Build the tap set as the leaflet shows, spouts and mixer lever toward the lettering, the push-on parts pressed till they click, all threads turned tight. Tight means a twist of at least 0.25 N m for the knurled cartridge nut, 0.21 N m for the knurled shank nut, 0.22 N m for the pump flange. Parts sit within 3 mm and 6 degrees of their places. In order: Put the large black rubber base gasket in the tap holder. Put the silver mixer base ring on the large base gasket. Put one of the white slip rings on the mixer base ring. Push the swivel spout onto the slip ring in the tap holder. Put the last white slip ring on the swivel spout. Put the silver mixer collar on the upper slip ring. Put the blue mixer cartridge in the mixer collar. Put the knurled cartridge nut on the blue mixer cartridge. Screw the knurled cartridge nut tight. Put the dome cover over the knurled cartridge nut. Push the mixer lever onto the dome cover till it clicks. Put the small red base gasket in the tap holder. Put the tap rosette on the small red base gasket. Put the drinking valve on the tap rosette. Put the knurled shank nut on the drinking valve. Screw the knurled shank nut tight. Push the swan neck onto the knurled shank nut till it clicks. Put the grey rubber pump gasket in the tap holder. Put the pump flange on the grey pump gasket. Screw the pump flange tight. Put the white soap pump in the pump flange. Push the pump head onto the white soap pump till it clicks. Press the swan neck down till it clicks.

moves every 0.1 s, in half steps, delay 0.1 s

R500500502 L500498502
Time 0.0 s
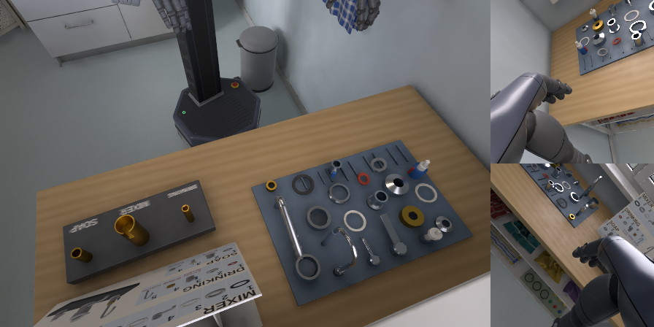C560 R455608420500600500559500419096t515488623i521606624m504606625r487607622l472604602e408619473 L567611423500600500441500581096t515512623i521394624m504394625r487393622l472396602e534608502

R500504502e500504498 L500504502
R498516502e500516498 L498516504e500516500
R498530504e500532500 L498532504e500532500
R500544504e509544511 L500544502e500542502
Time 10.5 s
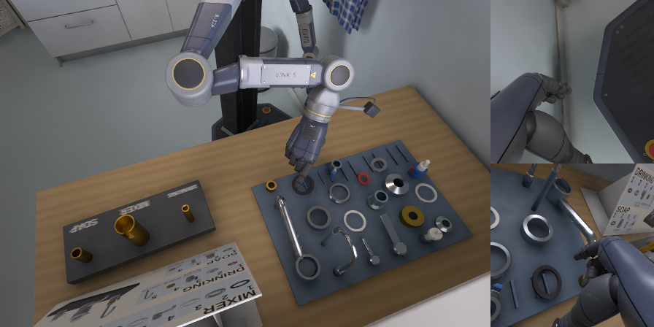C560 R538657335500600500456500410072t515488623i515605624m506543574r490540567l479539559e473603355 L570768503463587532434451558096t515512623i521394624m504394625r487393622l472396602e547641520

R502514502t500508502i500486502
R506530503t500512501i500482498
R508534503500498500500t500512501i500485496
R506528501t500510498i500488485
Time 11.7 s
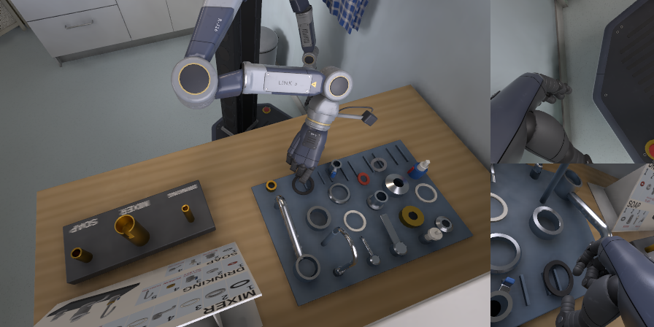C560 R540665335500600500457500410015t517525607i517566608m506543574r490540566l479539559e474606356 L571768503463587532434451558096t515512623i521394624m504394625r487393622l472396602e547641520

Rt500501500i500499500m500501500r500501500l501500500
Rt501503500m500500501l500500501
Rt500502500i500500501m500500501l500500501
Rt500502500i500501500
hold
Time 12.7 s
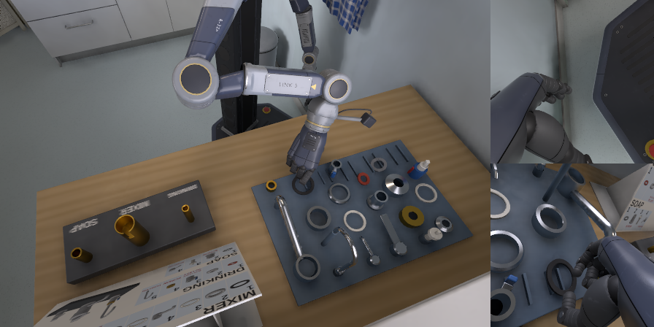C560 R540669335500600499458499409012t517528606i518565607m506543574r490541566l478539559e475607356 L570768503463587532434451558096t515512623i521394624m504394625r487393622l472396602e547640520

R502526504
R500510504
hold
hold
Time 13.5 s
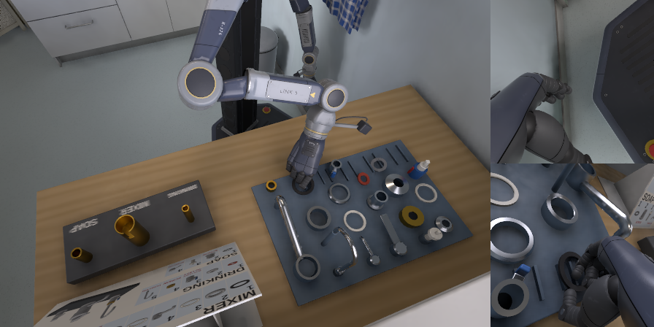C560 R541674336500600499459499409004t517533606i518561608m506543574r490541566l478539559e476609357 L570768503463587532434451557096t515512623i521394624m504394625r487393622l472396602e547641520

Ri500495500
Rt500502500i500495500
Rt500503500i500495500
R500500502t500503500i500495500
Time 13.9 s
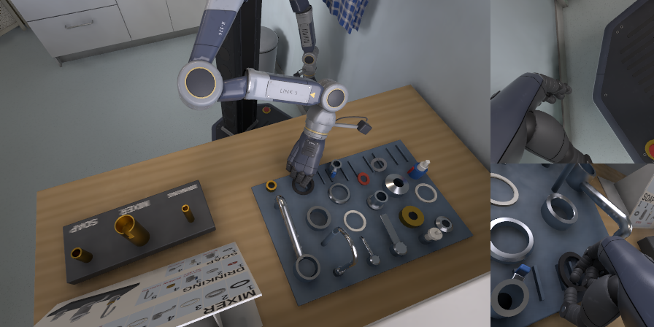C560 R541674336500600499459499409000t517535607i519555608m506543574r490541566l478539559e476609357 L571768503463587532434451558096t515512623i521394624m504394625r487393622l472396602e547641520

Rt500503500i500495500
Rt500500499i500498499
Rt501502498i501496497m500500498r500500498l501500499
Rm500500497r500500497l501500497
Rt501504498i501495497m500500497
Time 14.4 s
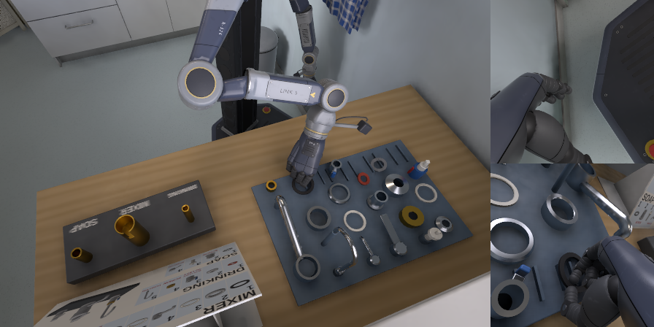C560 R541674336500600499459499409000t518535606i519554608m506543572r490541565l479539558e476609357 L571768503463587532434451558096t515512623i521394624m504394625r487393622l472396602e547641520

Rm500500497r500500497l500500497
Rm500500497r500500497
Rm500500497l500500498
Rm500500497r500500497l500501498
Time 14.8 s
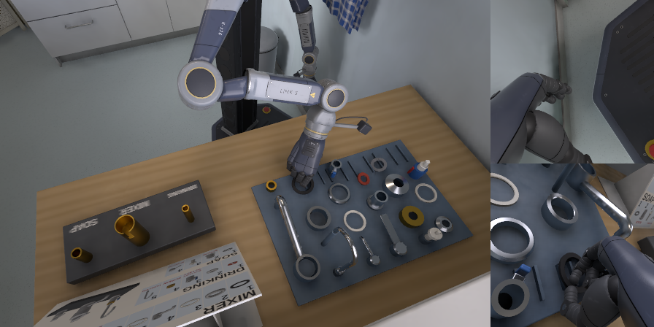C560 R541674336500600499459499409000t518535606i519554608m506543569r490540561l479540555e476609357 L571768503463587532434451558096t515512623i521394624m504394625r487393622l472396602e547641520

hold
Rm500501497r500501498l500501498
hold
hold
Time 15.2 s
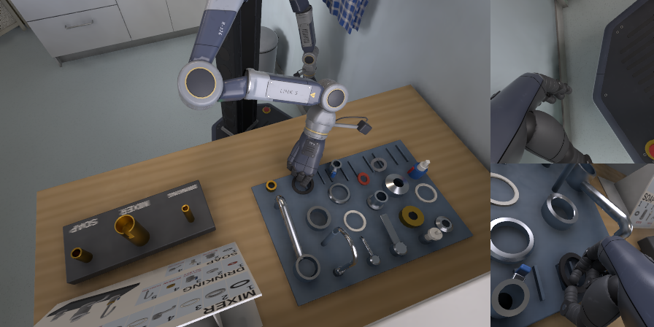C560 R541674336500600499459499409000t518535606i519554608m506544565r490541559l478541553e476609357 L570768503463587532434451558096t515512623i521394624m504394625r487393622l472396602e547641520

Rt500504499r500501499
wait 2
R500472502
R504444504500498500500
R521430510500494502500e518474480
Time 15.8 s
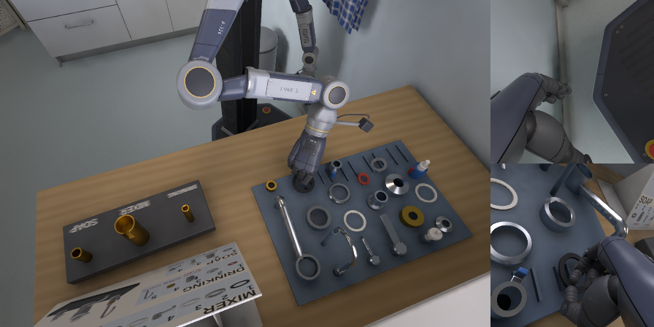C560 R542668336500600499459499409000t518535606i519554608m506544564r490542558l478541553e476607356 L571768503463587532434451557096t515512623i521394624m504394625r487393622l472396602e547641520

R546430518498490502500e546474476
R577454529496484504500e578486479
R602484539497480506500e605496484
R612498542497478506500e616500493
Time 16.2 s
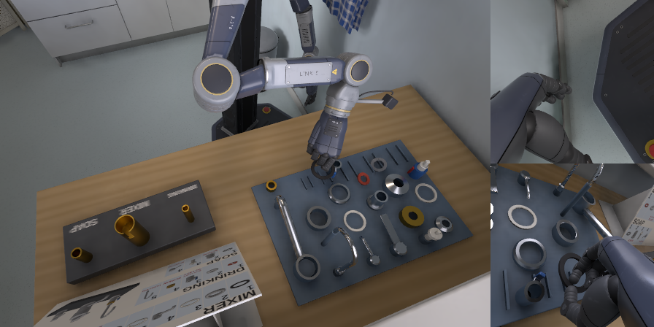C560 R561659342496600497472496404000t518535606i519554608m506544564r490542558l478541553e492603351 L571768503463587532434451558096t515512623i521394624m504394625r487393622l472396602e547640520

R613502544497476506500e615496503
R611502544497476506500e612492514
R610502542496476504500e609490522
R613502544496476504500e605488530
